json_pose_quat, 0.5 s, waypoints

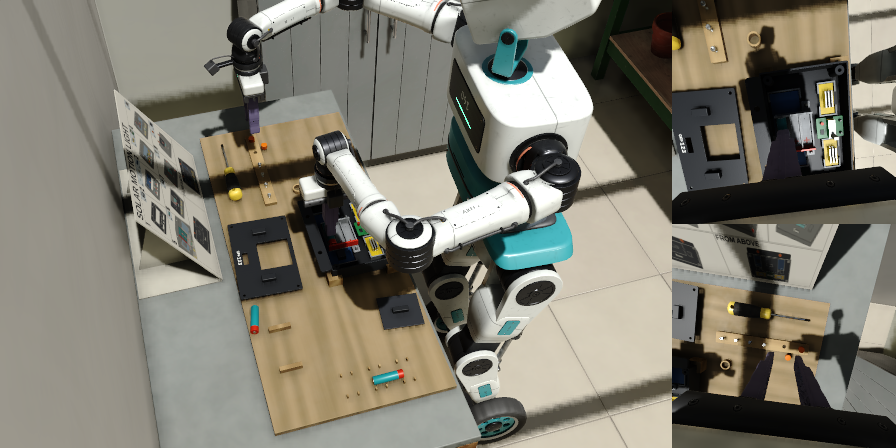R 567 -294 986, 1 0 -100, 8 -100 0, 37. L 437 28 923, 1 -1 -100, -100 -9 -1, 0. Base. Camera 665 1165 2312, -13 -63 -76, -98 20 0
{"right": {"position": [0.567, -0.294, 0.986], "rotation": [0.002, -0.999, -0.039, -0.004], "gripper": 0.037}, "left": {"position": [0.437, 0.028, 0.923], "rotation": [0.002, 0.737, -0.676, 0.006], "gripper": 0.000}, "base": [0.000, 0.000, 0.000]}

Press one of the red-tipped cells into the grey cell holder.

{"right": {"position": [0.567, -0.294, 0.985], "rotation": [0.002, -0.999, -0.039, -0.003]}, "left": {"position": [0.437, 0.029, 0.901], "rotation": [0.002, 0.737, -0.676, 0.004]}, "base": [0.000, 0.000, -0.001]}
